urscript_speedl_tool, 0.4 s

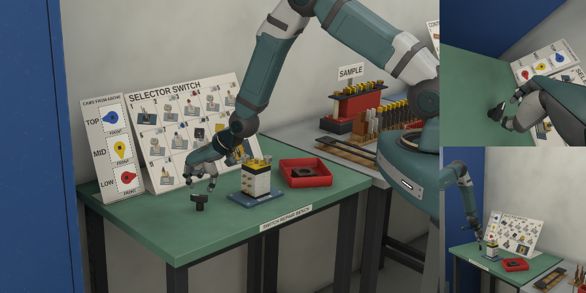R -48 686 1507, 1 98 20, -95 -5 31, 21, tips 15 22 124, 15 72 125, 6 44 74. Base. Camera 757, 0 36 93, 100 0 0

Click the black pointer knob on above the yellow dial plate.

speedl(in_tool([0.004, 0.002, -0.001, 0.04, -0.16, -0.26]), a=5)
rq_move(200)
set_thumb([0.000, 0.000, 0.000])
set_index([0.000, 0.000, 0.000])
set_middle([0.000, 0.000, 0.000])
set_base([0.000, 0.000, 0.000])
